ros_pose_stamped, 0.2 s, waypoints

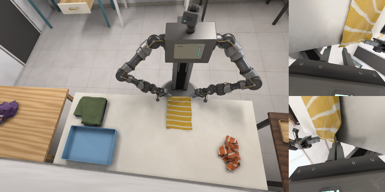R 304 -121 826, -1 75 -67, 0 -67 -75, 3. L 287 86 806, 0 -69 -72, 0 -72 69, 36. Base. Camera 979 -124 2270, -41 -15 -90, -10 99 -12
right_pose: {position: {x: 0.3040, y: -0.1211, z: 0.8256}, orientation: {x: -0.913, y: 0.000, z: 0.003, w: 0.408}}
right_gripper: {position: 0.0027}
left_pose: {position: {x: 0.2871, y: 0.0864, z: 0.8061}, orientation: {x: 0.928, y: 0.001, z: 0.000, w: 0.373}}
left_gripper: {position: 0.0358}
base: {forward: 0.0000, left: 0.0000, turn_left: 0.000}

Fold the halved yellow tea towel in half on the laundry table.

right_pose: {position: {x: 0.3041, y: -0.1211, z: 0.8256}, orientation: {x: -0.913, y: 0.000, z: 0.003, w: 0.407}}
right_gripper: {position: 0.0000}
left_pose: {position: {x: 0.2902, y: 0.0804, z: 0.8060}, orientation: {x: 0.928, y: 0.001, z: 0.000, w: 0.373}}
base: {forward: -0.0001, left: 0.0000, turn_left: 0.000}
